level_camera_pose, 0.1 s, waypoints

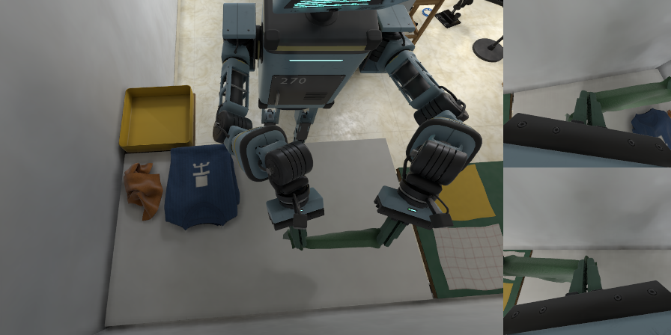R 116 593 41, 20 74 -64, -95 0 -30, 4. L 315 593 46, -22 75 -63, -94 0 33, 4. Base. Camera 1114, 1 94 35, 100 -1 0
R529648260520574436405500470004 L579648261478575437406500533004 B500500500

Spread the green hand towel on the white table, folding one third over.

R527649260518574435404498471000 L580649261479575437406502533004 B489525520
